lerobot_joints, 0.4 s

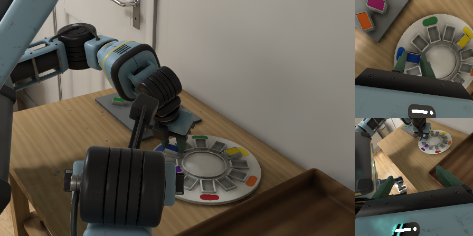R joints 105 56 -16 122 -57 90 -4, 388 -204 1088, 14 79 -60, 98 -19 -2, 110. L joints 134 34 -92 102 -105 101 113, 577 201 858, 28 30 -91, 74 -67 0, 35. Torso joints 262. Base. Camera 304 -690 1474, 26 83 -50, 96 -26 6
{"right_j1.pos": 105.2, "right_j2.pos": 55.9, "right_j3.pos": -15.5, "right_j4.pos": 121.9, "right_j5.pos": -56.9, "right_j6.pos": 90.5, "right_j7.pos": -3.5, "right_grip.pos": 100, "left_j1.pos": 134.1, "left_j2.pos": 34.0, "left_j3.pos": -92.1, "left_j4.pos": 102.2, "left_j5.pos": -104.8, "left_j6.pos": 101.1, "left_j7.pos": 113.5, "left_grip.pos": 32, "t1.pos": 262.2, "forward.pos": 0.0, "left.pos": 0.0, "turn_left.pos": 0.0}

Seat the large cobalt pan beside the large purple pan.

{"right_j1.pos": 105.2, "right_j2.pos": 56.0, "right_j3.pos": -15.5, "right_j4.pos": 121.9, "right_j5.pos": -56.9, "right_j6.pos": 90.5, "right_j7.pos": -3.5, "right_grip.pos": 100, "left_j1.pos": 133.6, "left_j2.pos": 34.0, "left_j3.pos": -92.3, "left_j4.pos": 102.4, "left_j5.pos": -105.2, "left_j6.pos": 100.7, "left_j7.pos": 113.7, "left_grip.pos": 27, "t1.pos": 262.2, "forward.pos": 0.0, "left.pos": 0.0, "turn_left.pos": 0.0}
